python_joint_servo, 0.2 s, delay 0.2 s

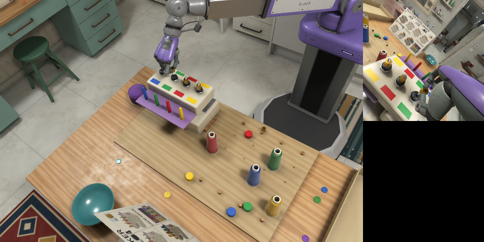R joints 36 100 194 28 -75 -50, 710 -349 247, 0 0 -100, 98 22 0, 0, tips 17 34 104, 19 60 105, 7 33 70, -8 29 65, -17 31 56. Torso joints 693. Base. Camera 1230 266 1037, -37 -45 -81, -65 75 -11
arm.servo_j([0.624, 1.751, 0.194, 0.493, -1.306, -0.866])
arm.gripper.move(0.000)
arm.move_thumb(0.017, 0.034, 0.104)
arm.move_index(0.019, 0.060, 0.105)
arm.move_middle(0.007, 0.033, 0.070)
arm.move_ring(-0.008, 0.029, 0.065)
arm.move_little(-0.017, 0.031, 0.056)
torso.move(0.693)
base.move(0.000, 0.000, 0.000)

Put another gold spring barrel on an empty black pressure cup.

arm.servo_j([0.624, 1.741, 0.193, 0.494, -1.297, -0.871])
arm.move_thumb(0.018, 0.039, 0.102)
arm.move_index(0.020, 0.053, 0.101)
arm.move_ring(-0.008, 0.029, 0.064)
arm.move_little(-0.016, 0.030, 0.058)
